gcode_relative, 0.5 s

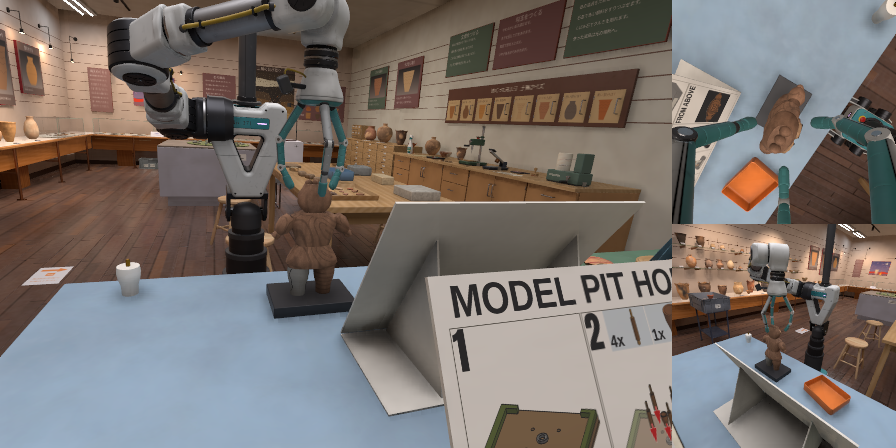R 596 72 236, 0 0 -100, -100 1 0, 81, tips 0 -48 199, 41 24 199, -40 23 199. Base. Camera 1269 -112 349, -91 31 -26, 31 95 6

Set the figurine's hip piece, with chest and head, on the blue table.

G91 G1 X0.0 Y0.1 Z-91.4 A0.0 B0.0 C0.0 S87.9
M100 (thumb) 0.0 -3.0 0.5
M100 (index) 3.4 1.4 0.5
M100 (middle) -3.4 1.9 0.5
